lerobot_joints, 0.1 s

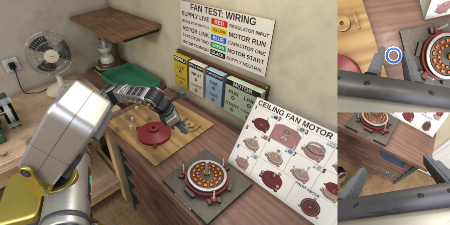R joints 103 114 -50 144 -52 69 -26, 269 -259 263, 66 46 -59, 74 -52 42, 110. L joints 89 62 -69 119 -106 90 54, 473 251 150, 52 0 -86, -1 -100 0, 33. Torso joints 359. Base. Camera 267 -515 831, 15 78 -60, 97 -24 -7
{"right_j1.pos": 102.7, "right_j2.pos": 113.7, "right_j3.pos": -50.0, "right_j4.pos": 143.9, "right_j5.pos": -52.1, "right_j6.pos": 68.7, "right_j7.pos": -25.9, "right_grip.pos": 100, "left_j1.pos": 88.8, "left_j2.pos": 61.7, "left_j3.pos": -68.6, "left_j4.pos": 119.2, "left_j5.pos": -106.4, "left_j6.pos": 90.5, "left_j7.pos": 53.8, "left_grip.pos": 30, "t1.pos": 358.6, "forward.pos": 0.0, "left.pos": 0.0, "turn_left.pos": 0.0}

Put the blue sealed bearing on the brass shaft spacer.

{"right_j1.pos": 102.7, "right_j2.pos": 113.7, "right_j3.pos": -50.0, "right_j4.pos": 143.9, "right_j5.pos": -52.1, "right_j6.pos": 68.7, "right_j7.pos": -25.9, "right_grip.pos": 100, "left_j1.pos": 91.5, "left_j2.pos": 53.8, "left_j3.pos": -70.2, "left_j4.pos": 118.6, "left_j5.pos": -105.5, "left_j6.pos": 91.2, "left_j7.pos": 56.0, "left_grip.pos": 25, "t1.pos": 358.6, "forward.pos": 0.0, "left.pos": 0.0, "turn_left.pos": 0.0}
